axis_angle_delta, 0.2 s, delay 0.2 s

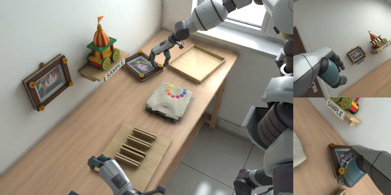R 769 -359 53, 0 0 -100, 88 48 0, 36, tips 21 30 153, 34 86 154, 9 86 154. L 533 472 247, 75 -15 -64, -63 13 -77, 24, tips 21 -35 153, 30 -80 155, 6 -80 155. Base. Camera 115 820 1112, 38 -60 -71, -85 -53 -1

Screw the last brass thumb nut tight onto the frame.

right position: 0.0 0.1 0.1; rotation: 0.00 0.01 1.00 19.0; gripper: 3.6; thumb: 0.0 0.0 0.0; index: 0.0 0.0 0.0; middle: 0.0 0.1 0.0
left position: 0.0 0.0 0.0; gripper: 2.4; thumb: 0.0 0.0 0.0; middle: 0.0 0.0 0.0
